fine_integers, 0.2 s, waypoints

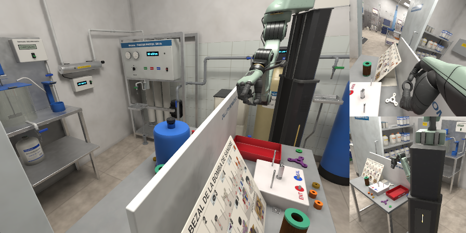R 366 479 315, 0 33 -94, 84 52 18, 14, tips 22 33 129, 24 78 131, 8 53 78, -14 50 69. Base. Camera 670 1204 576, 4 -92 -38, -100 -3 -5
36585,47930,31491,-14004,-25941,-4428,1382,2223,3283,12899,2370,7803,13071,793,5347,7788,-1401,5026,6936,0,0,0

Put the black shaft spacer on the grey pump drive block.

34792,51930,28654,-13086,-26789,-3373,0,2189,3483,12723,2426,7452,12902,793,5280,7851,-1406,5026,6988,1,0,-3
